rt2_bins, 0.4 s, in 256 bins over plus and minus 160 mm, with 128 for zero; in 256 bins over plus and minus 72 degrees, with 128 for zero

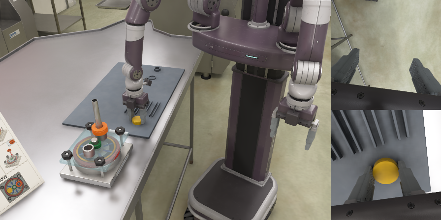R 398 -292 834, 0 0 -100, -23 97 0, 45. L 377 311 993, 0 0 -100, 0 100 0, 94. Base. Camera 1202 484 1630, -65 -51 -56, -60 80 -3

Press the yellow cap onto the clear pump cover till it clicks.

0 130 127 167 128 128 127 160 128 128 128 128 128 128 0 128 128 128
